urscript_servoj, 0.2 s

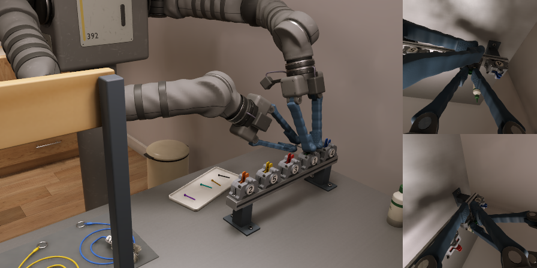R joints 60 13 -63 71 -119 50 -136, 689 128 113, 37 75 -55, 6 57 82, 4. L joints 89 20 -95 63 -125 83 -164, 742 125 128, 34 -3 -94, 10 99 0, 8. Camera 1105 -601 477, -65 65 -39, 70 71 3
servoj([1.0515, 0.2231, -1.1077, 1.2439, -2.0714, 0.8648, -2.3769]) # right
rq_move(247) # right
servoj([1.5574, 0.3492, -1.6504, 1.1029, -2.1805, 1.4439, -2.8577]) # left
rq_move(238) # left

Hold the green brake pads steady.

servoj([1.0533, 0.2202, -1.1073, 1.2367, -2.0679, 0.8648, -2.3816]) # right
rq_move(255) # right
rq_move(239) # left
